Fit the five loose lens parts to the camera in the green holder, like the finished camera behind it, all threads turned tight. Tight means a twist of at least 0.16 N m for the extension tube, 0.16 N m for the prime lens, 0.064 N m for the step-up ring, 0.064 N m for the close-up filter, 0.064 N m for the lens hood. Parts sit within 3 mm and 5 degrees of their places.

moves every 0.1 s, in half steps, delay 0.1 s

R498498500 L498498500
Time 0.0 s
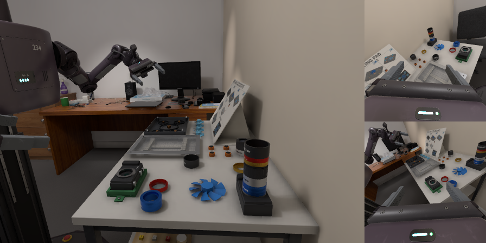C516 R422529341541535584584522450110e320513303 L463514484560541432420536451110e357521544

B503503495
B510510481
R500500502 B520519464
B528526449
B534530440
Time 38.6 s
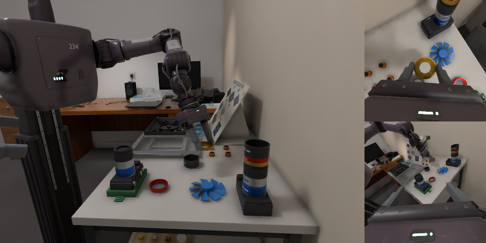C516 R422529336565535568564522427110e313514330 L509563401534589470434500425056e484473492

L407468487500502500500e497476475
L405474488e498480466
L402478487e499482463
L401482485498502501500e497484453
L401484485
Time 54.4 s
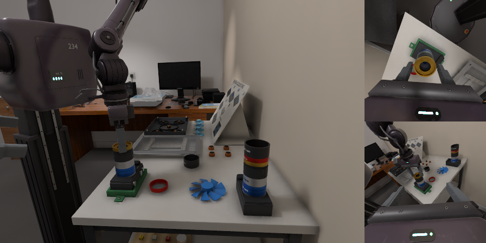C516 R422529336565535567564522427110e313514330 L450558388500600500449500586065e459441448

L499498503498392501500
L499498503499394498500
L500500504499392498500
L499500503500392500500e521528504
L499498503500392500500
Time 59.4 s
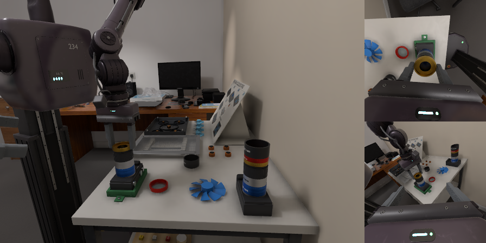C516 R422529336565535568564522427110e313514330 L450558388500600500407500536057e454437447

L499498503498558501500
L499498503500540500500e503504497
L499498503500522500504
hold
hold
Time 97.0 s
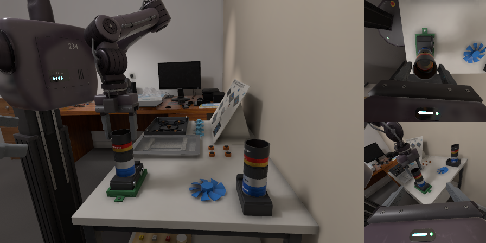C516 R422529336565535568564522427110e313514330 L450551388501600500600499501069e474458455

L500500504500422500500e497494499
L500498504500462500500
L499498503
hold
L499500503500502500483
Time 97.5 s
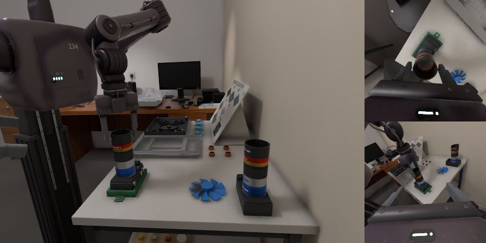C516 R422529336565535568564522427110e313514330 L450551388501600500589499545069e473457455

hold
hold
hold
hold
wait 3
L499500503500530500500
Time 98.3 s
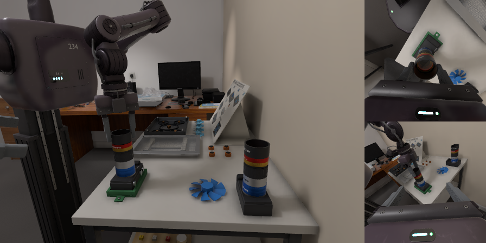C516 R422529336565535568564522427110e313514330 L450551388501600500590499544058e473457455

L499500503500564500500e492486497
L499500503500588500500e485474496
L499500503500600500500
L499500503500606500500
L499500503500608500500e480472496
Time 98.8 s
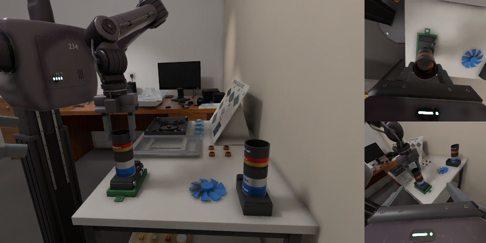C516 R422529336565535568564522427110e313514330 L450551388501600500597499474058e470452454

L499498503500608500500
L499498503500608500500
L499498503500608500500e477472493
L499498503500608500500
L499498503500606500500
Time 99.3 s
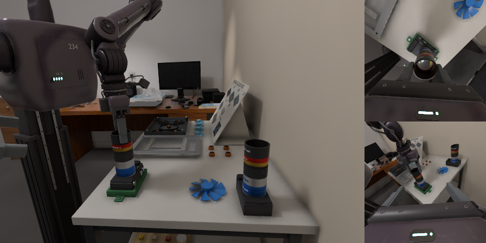C516 R422529336565535568564522427110e313514330 L450551388500600500527500404058e464444453

L499498503500606500500e472474491
L499498503500608500500
L499498503500608500500
L499498503500608500500e466476489
L499498503500608500500
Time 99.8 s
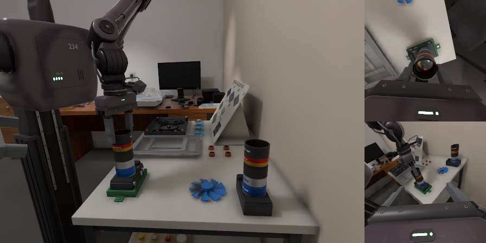C516 R422529336565535568564522427110e313514330 L450551388500600500432500427058e456437452

L499498503499608498500
L499498503499606498500e465478485
L499498503500606500500e475486487
L499498503500608500500e488496492
L499498503499608498500e497502497
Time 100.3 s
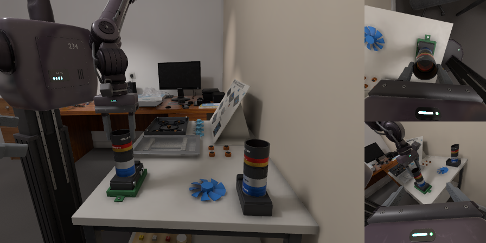C516 R422529336565535568564522427110e313514330 L450552388500600500402500521058e449432450

L499498503499600498510e498502496
L499498503500562500509
L499498503500522500500
hold
L499500503500492500500
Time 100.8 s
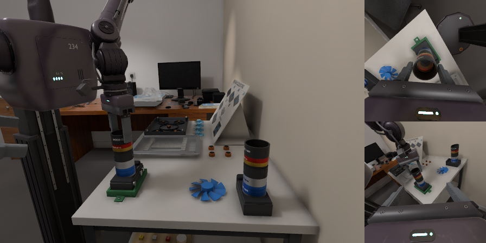C516 R422529336565535568564522427110e313514330 L450551388500600500430500572068e449432449

L499500503500454500500
L499498503500412500500
L501498502499394498500
L500500504499394498500
L499498503500392500500e528524505
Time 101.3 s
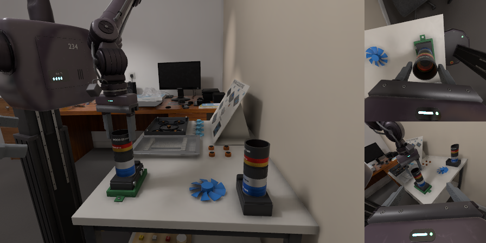C516 R422529336565535567564522427110e313514330 L450551388501600500401500515067e456437451

L499498503500392500500
L499500503500392500500
L499500503500392500500
L499498503500392500500e522524501
L499498503499394498500
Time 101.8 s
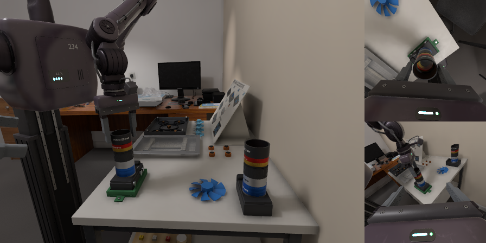C516 R422529336565535568564522427110e313514330 L450551388500600500437500423067e464444453

L499500503499392498500
L499500503500392500500e520528500
L499498503500394500500
L499498503500392500500
L499500503500392500500e515526500
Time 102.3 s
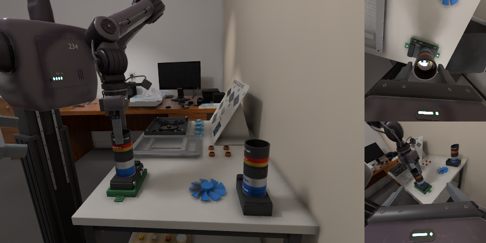C516 R422529336565535568564522427110e313514330 L450551388500600500534500406067e470452454

L499500503500392500500
L499498503500392500500
L499500503500392500500e513526499
L499500503500394500500e501504497
L497498503500394500500e498500496
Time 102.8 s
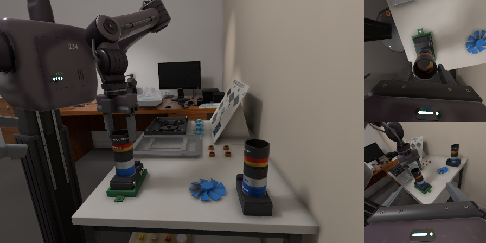C516 R422529336565535568564522427110e313514330 L450552388500600500598500481067e473457455

L497498503500398500500
L499498503500408500486
L502500504500440500500
L499500503499472498500
L497498503499490498500
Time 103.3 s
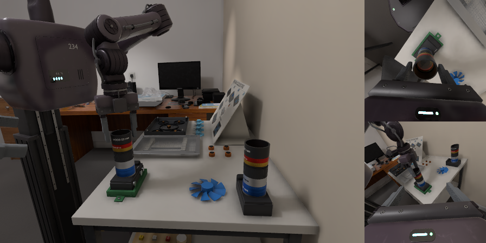C516 R422529336565535568564522427110e313514330 L450552388500600500584500554067e475461455

hold
L499498503
hold
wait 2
L499498503500546500500e492484497
L499498503500592500500
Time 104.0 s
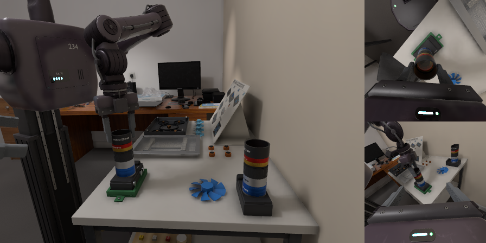C516 R422529336565535568564522427110e313514330 L450552388501600500590499544058e474459455

L499498503500606500500
L499498503500608500500e485474496
L499498503500608500500
L499498503500606500500e482472495
L499498503500608500500
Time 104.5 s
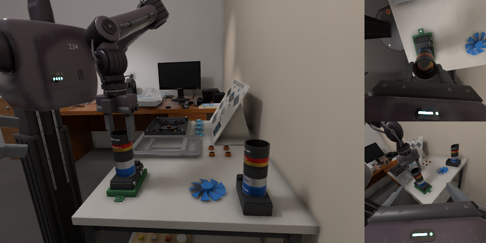C516 R422529336565535568564522427110e313514330 L450552388501600500584499446058e470452454

L499498503500608500500
L499498503500608500500e477472493
L499498503500608500500
L497498503500608500500
L499498503500606500500e474472490
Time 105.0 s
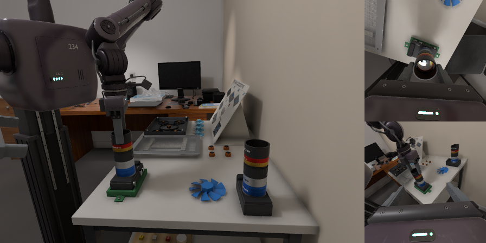C516 R422529336565535568564522427110e313514330 L450552388500600500497500400058e465445454

L499498503500608500500
L499498503499608498500
L499498503499608498500
L499498503500606500500e466474489
L499498503500606500500
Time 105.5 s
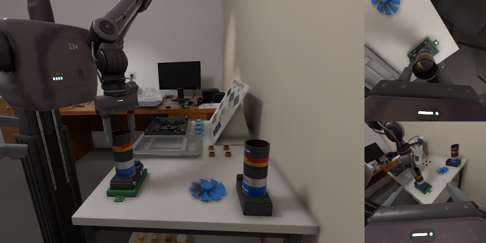C516 R422529336565535568564522427110e313514330 L450552388500600500413500451058e457437452

L499498503499608498500
L499498503499608498500
L499498503500608500500
L499498503500608500500e481490491
L499498503499598498510e491496495
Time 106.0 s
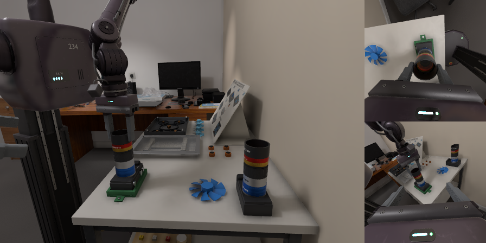C516 R422529336565535568564522427110e313514330 L450552388500600500413500550058e450432449

L499498503499560498509
L499498503500522500500
hold
hold
hold
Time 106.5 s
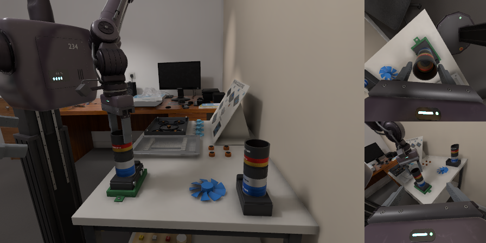C516 R422529336565535568564522427110e313514330 L450552388500600500430500572067e449432449

L499498503500492500500
L499500503500454500500
L499500503497412499500
L501498502497394499500
L500498504500394500500
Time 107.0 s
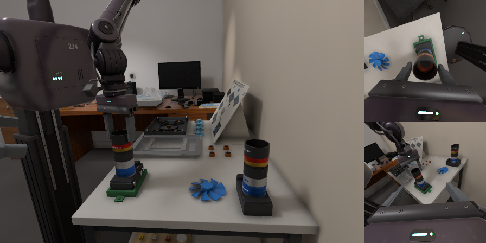C516 R422529336565535568564522427110e313514330 L450552388500600500403501524067e455435451

L499498503500394500500
L499500503500392500500e525524502
L499500503500392500500
L499498503500392500500
L499498503500392500500
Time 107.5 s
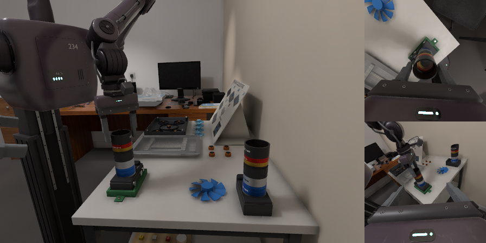C516 R422529335565535568564522427110e313514330 L450551388500600500429500430067e463443453

L499500503500392500500e522526501
L499500503500392500500
L499498503500394500500
L499498503500394500500e518528501
L499500503500392500500
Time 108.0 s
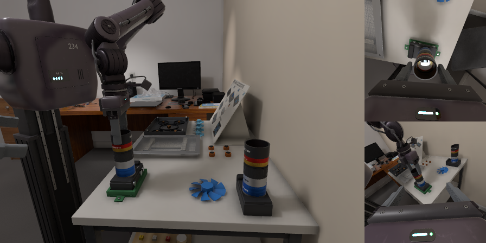C516 R422529336565535567564522427110e313514330 L450551388500600500524500403067e469450454

L497500503500392500500
L499498503500394500500e513524499
L499498503500398500500
L499498503500408500486
L499500503500440500500
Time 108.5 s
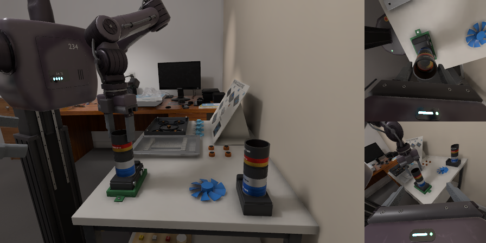C516 R422529336565535568564522427110e313514330 L450551388500600500594500465067e473458455

L499500503500472500500
hold
hold
hold
hold
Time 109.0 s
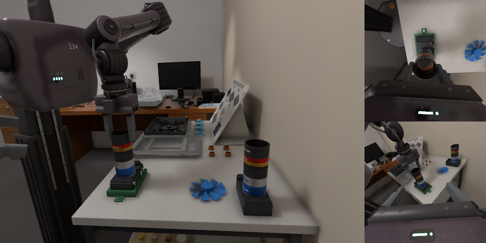C516 R422529336565535568564522427110e313514330 L450552388500600500597500477058e474459455

L499498503500500500494
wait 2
L499498503499546498500e492484497
L499498503500590500500
L499498503500604500500e485472496
L499498503499606498500
L499498503500606500500
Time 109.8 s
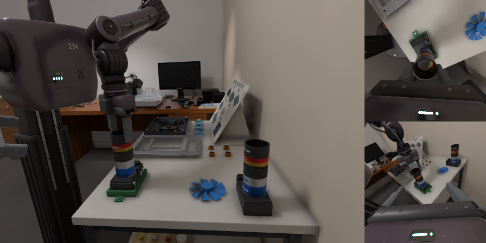C516 R422529336565535568564522427110e313513330 L450552388500600500564500424058e471453454

L499498503500606500500e480472496
L499498503500608500500
L499498503500606500500
L499498503500606500500e478472495
L499498503498606501500
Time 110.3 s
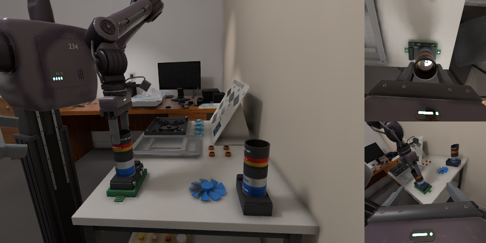C516 R422529336565535568564522427110e313514330 L450552388500600500469500405058e465445453

L499498503500606500500
L499498503500606500500e472474491
L499498503500606500500
L499498503500606500500
L499498503500606500500e469476490
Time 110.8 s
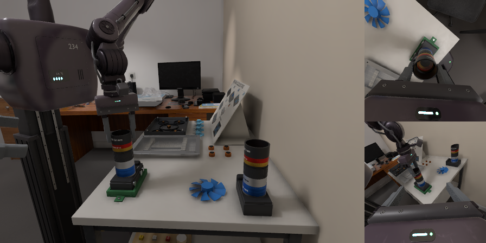C516 R422529336565535568564522427110e313514330 L450552388501600500403501477058e458438452

L499498503500606500500
L499498503500606500500
L499498503500604500500
L499498503500590500500
L499498503500576500500e489494494
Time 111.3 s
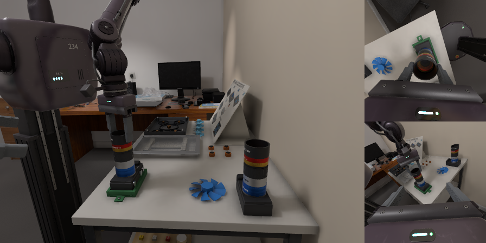C516 R422529336565535568564522427110e313514330 L450552388500600500427500568058e450433450

L499498503500558500500
L499498503500542500500
L500498504500524500500
hold
hold
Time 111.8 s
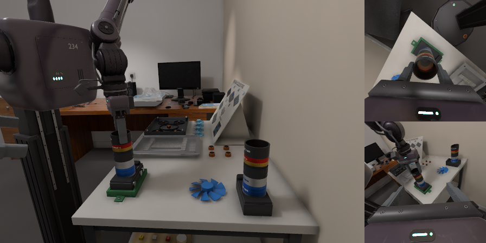C516 R422529336565535568564522427110e313514330 L450552388500600500457500590058e449432449

L497498503500504500520
hold
hold
L499498503
hold
hold
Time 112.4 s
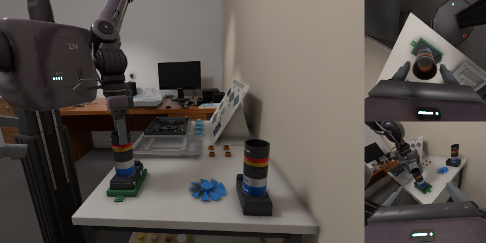C516 R422529336565535568564522427110e313514330 L450551388500600500459500591078e449432449

L499498503497500499500
L500490504494494496500
L502480505490490492500
L504472509482488488500
L506468513476488486500
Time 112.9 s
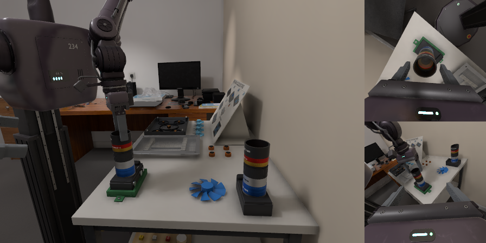C516 R422529335565535568564522427110e313514330 L451548389506599492454510588078e448429455

L515468519474488485500
L523468527474488485500e515488563
L536470536476484486500e529498575
L553472544478480490500e539510583
L565474552484476494500e552526591
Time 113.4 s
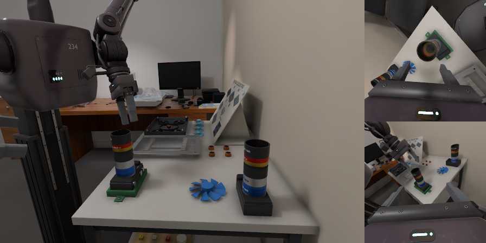C516 R422529336565535568564522427110e313514330 L459540397521593471444536575078e454426475

L572476558490474498500e559544592
L574478557494472501500e545544585
L570478554496470502500e528536573
L555478544496478500500e518532560
L535480530495486498500e508522547
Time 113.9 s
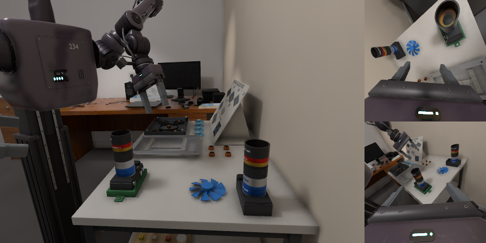C516 R422529336565535568564522427110e313514330 L478533411528591471428541557078e464437498

L519488518497492497500e502510523
Le502502504
hold
hold
hold
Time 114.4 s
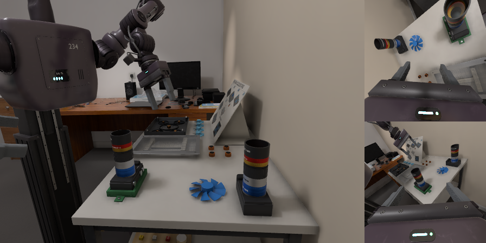C516 R422529335565535568564522427110e313514330 L481532413530591470427542553078e464438501

hold
hold
hold
hold
hold
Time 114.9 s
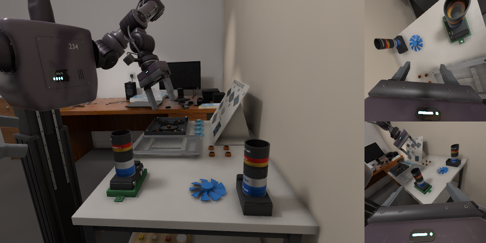C516 R422529336565535568564522427110e313514330 L481532413531591470427542553078e464438501

hold
hold
hold
hold
hold
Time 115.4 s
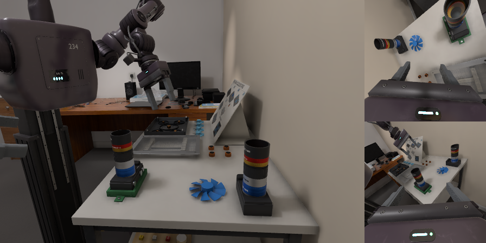C516 R422529336565535568564522427110e313514330 L481532413530591470427542553078e464438501

done
